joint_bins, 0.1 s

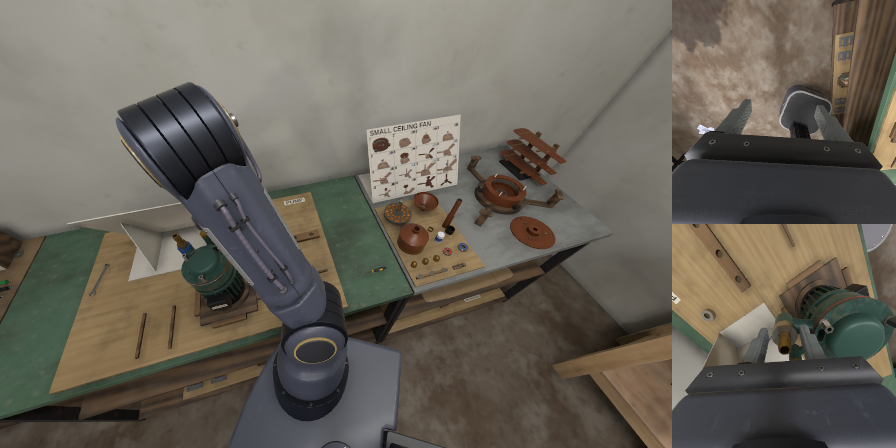R joints -20 25 -59 103 6 52 140, 390 -411 224, 0 0 -100, -4 100 0, 45. L joints -34 32 -77 86 16 74 -26, 436 400 324, 0 -1 -100, 26 -96 1, 92. Torso joints 565. Base. Head -76 52. Camera -10 -74 792, 14 -60 -78, -97 -24 0

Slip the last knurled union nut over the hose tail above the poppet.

127 127 127 128 127 129 129 118 128 128 128 128 128 128 128 214 128 128 128 128 128 128
